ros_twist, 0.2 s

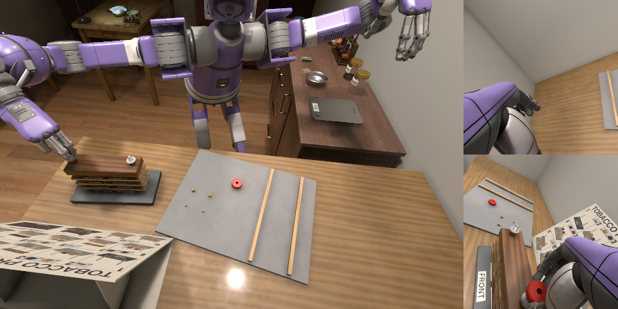R 362 -508 1003, 0 3 -100, 81 58 2, 28, tips 15 25 124, 24 68 125, 7 68 125, -11 43 56. L 419 300 1215, 0 0 -100, -100 0 0, 96, tips 15 12 123, 21 -106 124, 4 -106 125, -13 -107 122. Base. Camera 837 -228 1438, -61 22 -76, 29 96 4

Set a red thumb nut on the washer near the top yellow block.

right_twist: {linear: {x: -0.002, y: 0.000, z: -0.018}, angular: {x: 0.00, y: 0.00, z: 0.00}}
right_gripper: {position: 0.012}
right_thumb: {thumb_x: 0.000, thumb_y: 0.000, thumb_z: 0.000}
right_index: {index_x: 0.000, index_y: 0.000, index_z: 0.000}
right_middle: {middle_x: 0.000, middle_y: 0.000, middle_z: 0.000}
right_ring: {ring_x: 0.000, ring_y: 0.000, ring_z: 0.000}
left_twist: {linear: {x: 0.000, y: 0.000, z: 0.000}, angular: {x: 0.00, y: 0.00, z: 0.00}}
left_gripper: {position: 0.096}
left_thumb: {thumb_x: 0.000, thumb_y: 0.000, thumb_z: 0.000}
left_index: {index_x: 0.000, index_y: 0.000, index_z: 0.000}
left_middle: {middle_x: 0.000, middle_y: 0.000, middle_z: 0.000}
left_ring: {ring_x: 0.000, ring_y: 0.000, ring_z: 0.000}
cmd_vel: {linear: {x: 0.000, y: 0.000}, angular: {z: 0.00}}
